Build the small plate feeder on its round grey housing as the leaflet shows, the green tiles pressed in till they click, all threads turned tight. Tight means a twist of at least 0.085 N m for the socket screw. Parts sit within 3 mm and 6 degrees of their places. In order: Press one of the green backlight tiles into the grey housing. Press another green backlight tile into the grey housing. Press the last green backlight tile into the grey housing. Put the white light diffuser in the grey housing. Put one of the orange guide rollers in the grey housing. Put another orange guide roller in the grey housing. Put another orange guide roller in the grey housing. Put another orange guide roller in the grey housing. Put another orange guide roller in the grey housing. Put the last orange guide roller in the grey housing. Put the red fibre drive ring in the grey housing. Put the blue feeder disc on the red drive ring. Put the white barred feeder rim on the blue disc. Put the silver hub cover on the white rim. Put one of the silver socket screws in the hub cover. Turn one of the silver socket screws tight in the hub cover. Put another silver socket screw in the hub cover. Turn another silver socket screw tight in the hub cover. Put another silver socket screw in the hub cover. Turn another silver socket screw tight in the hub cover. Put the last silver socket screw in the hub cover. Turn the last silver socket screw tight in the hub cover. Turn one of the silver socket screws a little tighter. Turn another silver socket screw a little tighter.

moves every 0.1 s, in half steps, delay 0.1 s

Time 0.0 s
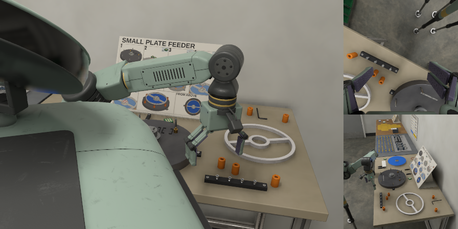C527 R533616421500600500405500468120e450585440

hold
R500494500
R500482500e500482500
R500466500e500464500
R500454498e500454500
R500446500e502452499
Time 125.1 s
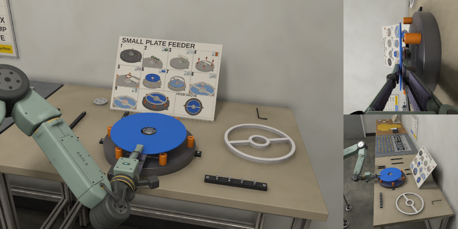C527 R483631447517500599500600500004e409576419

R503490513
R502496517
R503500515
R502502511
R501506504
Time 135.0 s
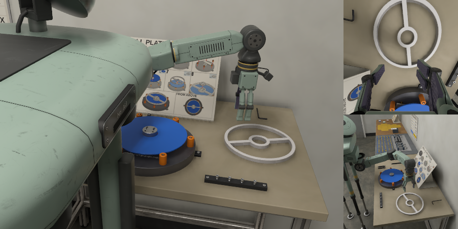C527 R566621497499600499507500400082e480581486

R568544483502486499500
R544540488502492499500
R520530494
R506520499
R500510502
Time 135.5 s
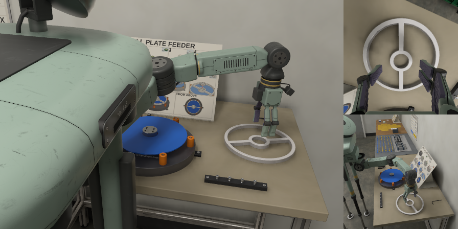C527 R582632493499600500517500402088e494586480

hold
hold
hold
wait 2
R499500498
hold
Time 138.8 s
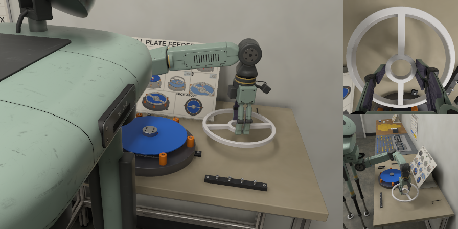C527 R556626488501600500509500400071e467583490

R390448486500512502500
R389456484500512502500
R388462486498512501500
R386470485497512503500
R386478485499512504500e392480479
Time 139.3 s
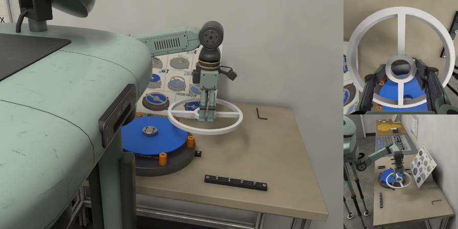C527 R526615484501600500498500400071e439579489

R380488484500512502500e384484470
R383496483498512501500
R386506485498512501500e387510463
R396514488498512501500e394502452
R418522489500508502500e419512462
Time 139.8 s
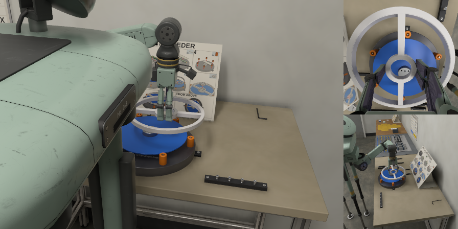C527 R495615479501600500486500401071e408579479

R447528491500506502500e448520477
R476526498e473506485
R492516500e488494489
R498508500e495494495
hold
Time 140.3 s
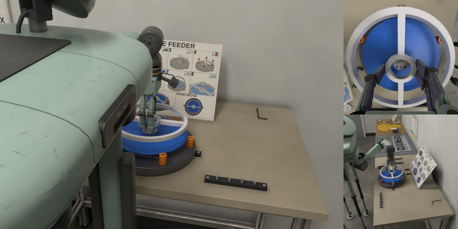C527 R488620478500600500483500401071e401580475

hold
hold
R502506500
R502516500
R502526500
R500528500
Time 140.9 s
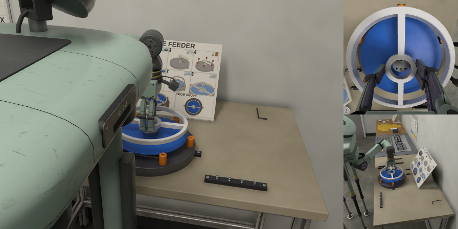C527 R488623478500600500483500401071e400581475

R500524498
R500520498
R500516500
R500512500
R500506500
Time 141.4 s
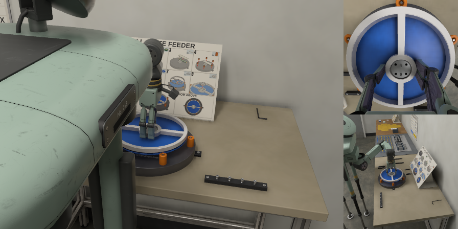C527 R489630478500600500483500401071e400584476

hold
hold
R500500500500500500511
hold
hold
hold
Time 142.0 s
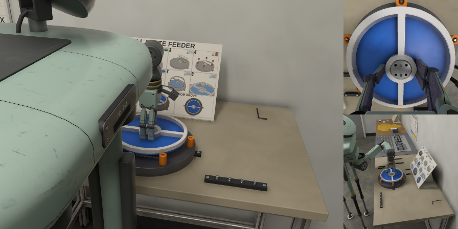C527 R489630478500600500483500401078e400584476

hold
hold
R500496500
R500486500
R492474506
R478462513500504500500
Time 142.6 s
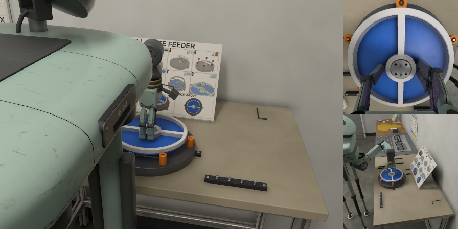C527 R488628478500600500483500401082e399583475

R457456527500510500500e463482467
R432460544500518500500e446482450
R415470556500522500497e440484441
R407480564500522500500e442494441
R404488568500524502500e451500447
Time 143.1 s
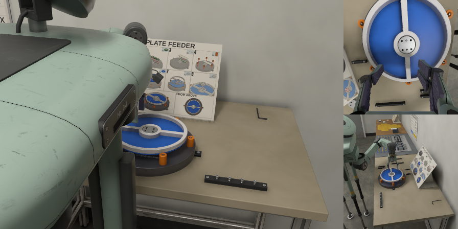C527 R472618489501600500470500405079e386580462

R405498570500524502500e461492450
R410504575502524500500e472498463
R415508583502526500500e481502475
R420512588501526502497e493496488
R426514594501526502500e501504504
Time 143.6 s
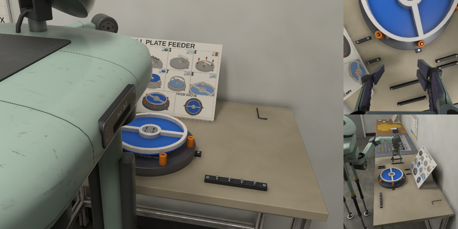C527 R446618509501600499448500415079e379580453

R440518599502526500500
R448522607502526500500
R461522612501524502500
R475522613501524502500
R487524614504522501497
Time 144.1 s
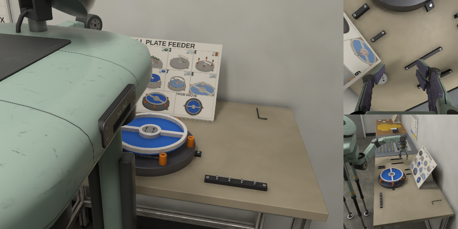C527 R432622534501600499431499428076e384584461

R496526612504520501500
R504528597503518503500
R508532572503512503500
R509530541504506501500
R506524520
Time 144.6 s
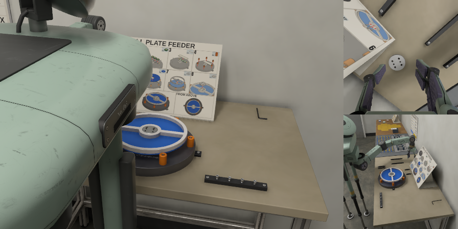C527 R430630561500600499419500441073e401589478

R505514505
hold
hold
hold
R501508502
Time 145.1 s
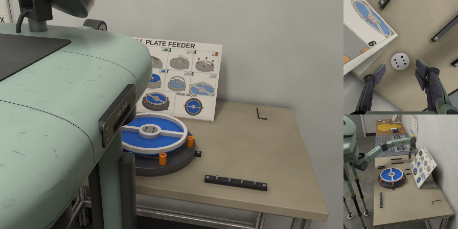C527 R430633562500600500419500442073e401590478

R501520502
R502532500500502502500
R502540500
R502538500
R502530500
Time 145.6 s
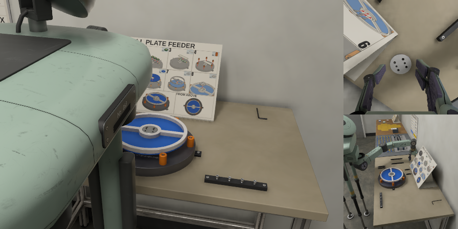C527 R431641562499600500418499442073e400594479

R500520500
R500512500500500500480
hold
R500502500
hold
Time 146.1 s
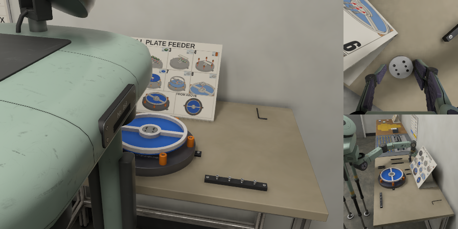C527 R431644562499600500418499442066e400596479

hold
hold
R500498500
R500490498500500500493
R500480490500502500504
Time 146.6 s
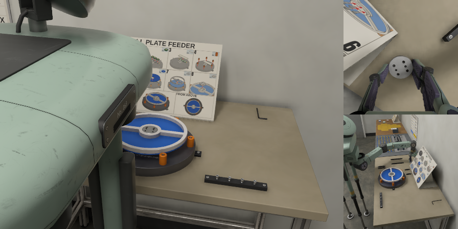C527 R431644562499600500418499442058e400596479

R497462469500508500500
R495446443500516500500
R499436418500524498500
R507430401498528500500e447444436
R519432394496532499500e457442438
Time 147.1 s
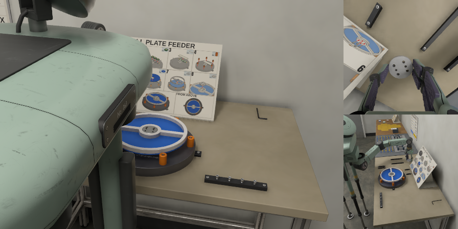C527 R431631548499600502411500454058e391590471

R534436393496536499500e469456449
R547446396496538499500
R561454399498540500500
R576468403498542500500
R586480407496540499500
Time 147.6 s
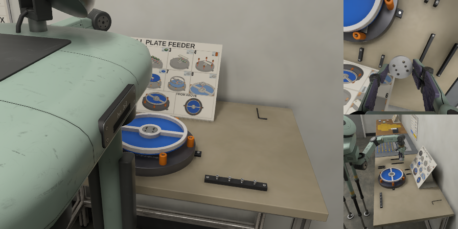C527 R446615517499600502400499491058e383578457

R595490412496542499500
R601496413498544500500
R600500417498542500500
R600500415497542497500e543488537
R597500412497542497500
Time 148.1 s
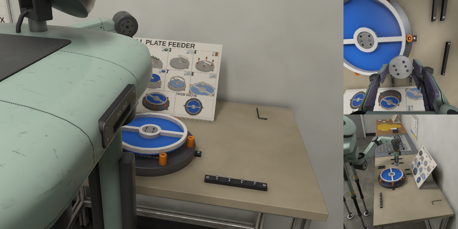C527 R469614497499600501404499526058e388576462

R589502412498540500500
R569512426498532500500
R547520448499524498500
R523520473
R509518490499504498500
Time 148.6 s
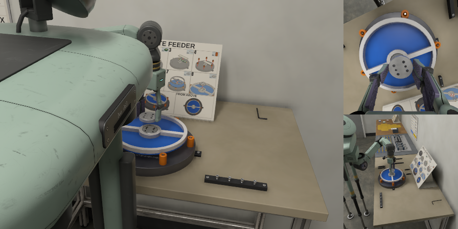C527 R488618478500600500415499553058e400575472

hold
hold
hold
R502506500
R502514500
R502522500500502500500
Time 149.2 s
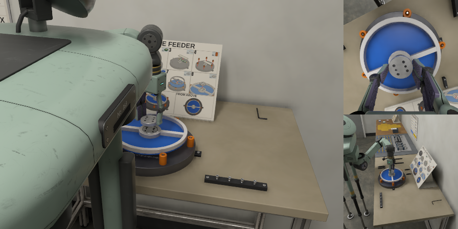C527 R488619478500600500415500553058e400576472

R502522500
R500520500e498502500
R500516500
R500510500
R500506500
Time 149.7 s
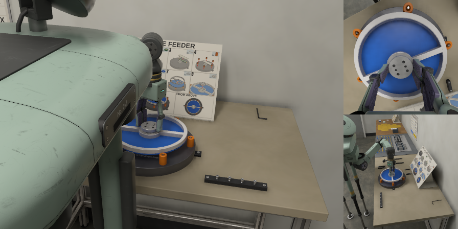C527 R489625478500600500416500554058e399577473

R500504500
hold
hold
R500502500500500500512
hold
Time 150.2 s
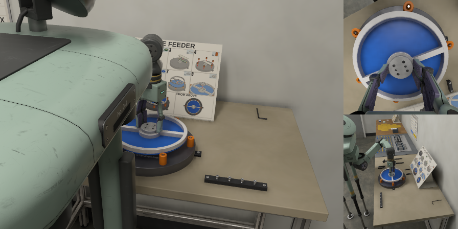C527 R489626478500600500416500554059e399577473

hold
hold
hold
hold
R500494500
R500484500
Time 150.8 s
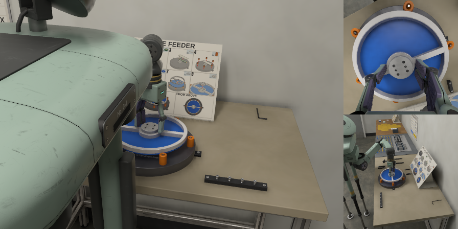C527 R489626478500600500416500554070e399577473

R504464499
R513440499
R528438494
R547460491
R552488490
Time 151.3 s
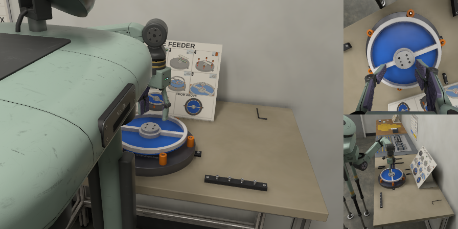C527 R495613477500600500416500554070e406571474

R543510492
R526514496e521494507
R511508498e506494499
hold
hold
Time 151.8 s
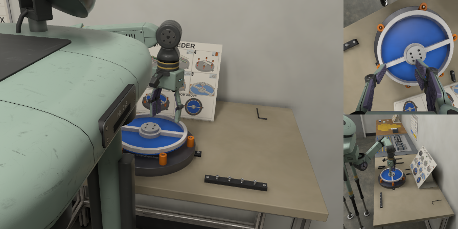C527 R501615476500600500416500554070e412569476

hold
B495500500
B483500500
B467499501
B458498501
B457498501
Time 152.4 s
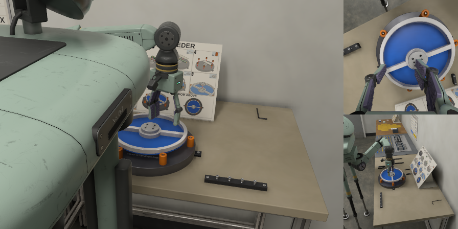C527 R500615470500600500416500554070e411569469

B466499500
B483499500
hold
hold
hold
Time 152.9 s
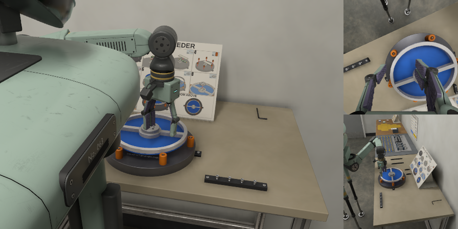C527 R498615455500600501416500554070e409569455

hold
hold
hold
R509500496500488500497e510506509
R519500490500472500490e523510516
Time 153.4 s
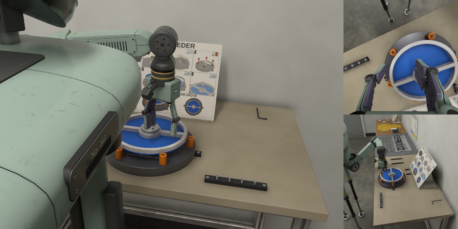C527 R498615456500600500415500553070e410569456

R535500484500448500500e540508522
R551502477500426500487e554502523
R560504471500414500500e564502525
R565506470500408500485e570504525
R567512469500402498500e573508523
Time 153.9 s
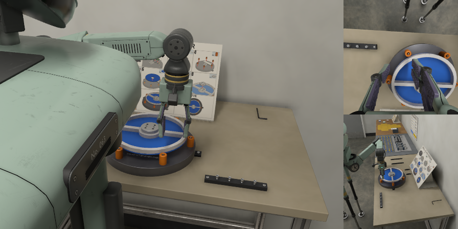C527 R511615450500600500400500494049e425570463

R565520468500404498486e571514521
R568526467500402498500e576516518
R565532468500404500487e573508511
R562538472500408500500e568512510
R558540473500414498493e562514507
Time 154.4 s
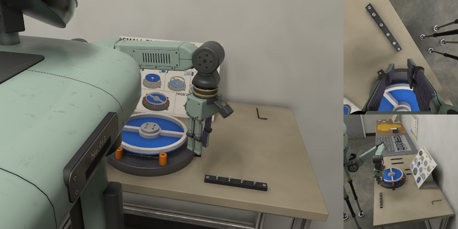C527 R527621442499600500436500423029e441572467

R544542478500434498500e550524508
R530540485500456498500e537534511
R514530493500478498500e516528510
R504520499
hold
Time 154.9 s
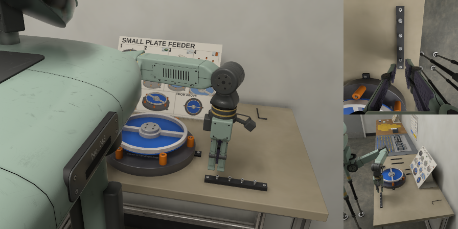C527 R538632438499600500483500401022e454579469

hold
hold
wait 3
R500502502
hold
R500500500
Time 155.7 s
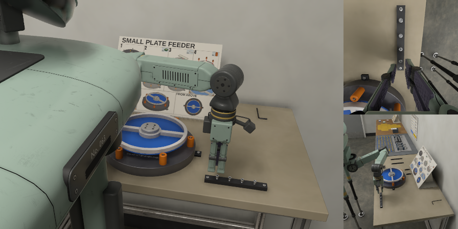C527 R538633438500600500483500401022e453579469

hold
R500500500
R500506500
R500512500
R500522500498498500500
R500528498
